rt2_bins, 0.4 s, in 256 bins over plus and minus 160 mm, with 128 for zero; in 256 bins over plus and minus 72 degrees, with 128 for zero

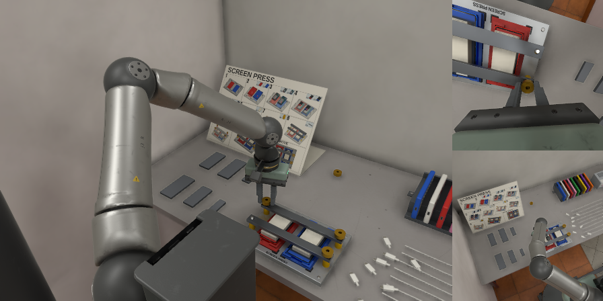R 109 -497 66, 0 0 -100, 94 34 0, 25. Camera -318 177 757, 54 -64 -55, -79 -62 -5

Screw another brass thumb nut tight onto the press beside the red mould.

0 128 128 128 128 128 202 162
